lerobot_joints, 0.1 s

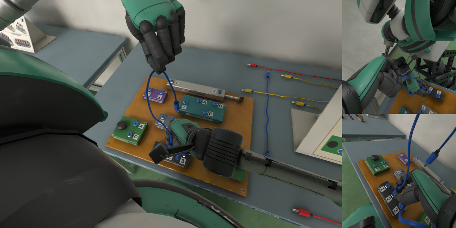R joints 63 19 -91 128 33 -68 68, 228 156 892, -22 20 -96, 68 73 0, 5, tips 15 35 124, 25 57 126, 6 53 125, -10 43 56, -22 42 51. L joints 49 84 -24 127 150 -88 -65, 257 191 1135, -13 -27 -96, 40 87 -30, 0, tips 18 -38 107, 20 -51 108, 7 -44 67, -10 -42 60, -21 -41 54. Torso joints 273. Base. Head 35 52. Camera 100 43 1315, 43 35 -83, 57 -82 -5
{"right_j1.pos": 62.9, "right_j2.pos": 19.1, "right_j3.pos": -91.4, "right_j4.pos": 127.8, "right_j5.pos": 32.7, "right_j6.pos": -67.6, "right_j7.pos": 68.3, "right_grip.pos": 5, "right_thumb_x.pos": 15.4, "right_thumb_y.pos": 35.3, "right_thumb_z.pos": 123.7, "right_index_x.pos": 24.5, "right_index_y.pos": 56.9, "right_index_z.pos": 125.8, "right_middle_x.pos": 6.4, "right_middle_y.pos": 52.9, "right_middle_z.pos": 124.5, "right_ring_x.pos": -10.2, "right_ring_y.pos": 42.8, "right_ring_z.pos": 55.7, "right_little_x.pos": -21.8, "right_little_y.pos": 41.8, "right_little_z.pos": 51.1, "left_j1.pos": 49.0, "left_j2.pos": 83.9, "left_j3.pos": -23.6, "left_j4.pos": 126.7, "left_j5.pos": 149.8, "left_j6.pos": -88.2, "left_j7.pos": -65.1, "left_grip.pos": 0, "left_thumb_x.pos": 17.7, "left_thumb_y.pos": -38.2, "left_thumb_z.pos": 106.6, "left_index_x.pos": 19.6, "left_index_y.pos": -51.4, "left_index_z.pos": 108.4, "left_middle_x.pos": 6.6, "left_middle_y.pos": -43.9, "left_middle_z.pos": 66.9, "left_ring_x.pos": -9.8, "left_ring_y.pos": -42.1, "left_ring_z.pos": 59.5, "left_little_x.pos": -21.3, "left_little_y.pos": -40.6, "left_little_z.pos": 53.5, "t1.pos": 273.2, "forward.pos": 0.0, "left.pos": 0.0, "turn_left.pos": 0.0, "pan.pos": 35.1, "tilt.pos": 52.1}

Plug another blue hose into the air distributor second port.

{"right_j1.pos": 62.9, "right_j2.pos": 19.2, "right_j3.pos": -91.4, "right_j4.pos": 127.8, "right_j5.pos": 32.7, "right_j6.pos": -67.5, "right_j7.pos": 68.3, "right_grip.pos": 0, "right_thumb_x.pos": 17.4, "right_thumb_y.pos": 48.3, "right_thumb_z.pos": 119.7, "right_index_x.pos": 21.5, "right_index_y.pos": 47.9, "right_index_z.pos": 121.7, "right_middle_x.pos": 5.8, "right_middle_y.pos": 49.3, "right_middle_z.pos": 122.6, "right_ring_x.pos": -10.4, "right_ring_y.pos": 43.0, "right_ring_z.pos": 55.2, "right_little_x.pos": -21.1, "right_little_y.pos": 41.1, "right_little_z.pos": 51.4, "left_j1.pos": 49.0, "left_j2.pos": 83.9, "left_j3.pos": -23.5, "left_j4.pos": 126.8, "left_j5.pos": 149.8, "left_j6.pos": -88.2, "left_j7.pos": -65.1, "left_grip.pos": 0, "left_thumb_x.pos": 18.2, "left_thumb_y.pos": -42.1, "left_thumb_z.pos": 104.8, "left_index_x.pos": 20.0, "left_index_y.pos": -47.1, "left_index_z.pos": 105.7, "left_middle_x.pos": 6.6, "left_middle_y.pos": -43.9, "left_middle_z.pos": 67.0, "left_ring_x.pos": -9.8, "left_ring_y.pos": -42.1, "left_ring_z.pos": 59.7, "left_little_x.pos": -21.0, "left_little_y.pos": -40.6, "left_little_z.pos": 53.5, "t1.pos": 273.2, "forward.pos": 0.0, "left.pos": 0.0, "turn_left.pos": 0.0, "pan.pos": 35.0, "tilt.pos": 52.0}
